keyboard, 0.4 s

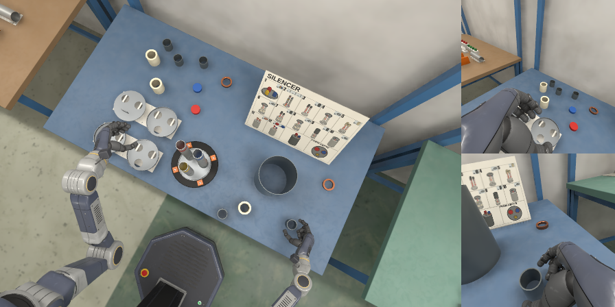R 272 1220 -88, -38 71 60, 84 0 54, 42, tips 15 8 125, 15 85 126, 6 43 74, -10 40 66, -22 39 59. L -328 925 229, 57 77 30, 47 0 -88, 49, tips 15 -15 124, 21 -79 125, 4 -79 126, -13 -79 121, -27 -81 109. Base. Camera 1260, 1 98 18, 100 -1 0

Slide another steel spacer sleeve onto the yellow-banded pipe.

R> a3 f5 w5 x1
